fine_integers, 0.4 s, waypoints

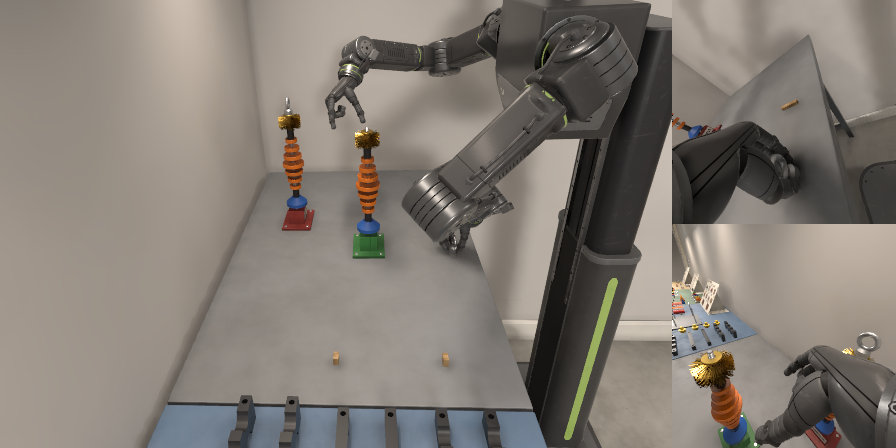R 462 -175 300, -29 50 -82, 87 50 0, 47, tips 13 -1 105, 12 79 106, 6 36 62, -8 34 55, -18 33 50. L 200 -50 16, 1 0 -100, -49 87 -1, 15, tips 13 -24 104, 18 -51 105, 3 -52 106, -10 -46 102, -23 -74 92. Base. Camera 412 975 663, 7 -87 -49, -100 -5 -4
46170,-17535,30014,-12963,-22315,-4081,4664,1295,-140,10477,1248,7923,10567,563,3644,6242,-847,3387,5534,-1799,3285,4969,20030,-4990,1582,-7986,30321,-59,1529,1274,-2361,10431,1801,-5128,10530,304,-5173,10551,-1005,-4555,10222,-2299,-7354,9169,0,0,0

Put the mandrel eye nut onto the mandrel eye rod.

46171,-17536,30016,-12965,-22317,-4077,4686,1302,-106,10479,1243,7916,10569,564,3655,6183,-853,3376,5550,-1778,3286,4978,22934,-4238,10751,-7984,30320,-60,117,1273,-3213,10181,1735,-4731,10366,347,-4901,10427,-1007,-4548,10223,-2300,-7254,9169,4,13,-1
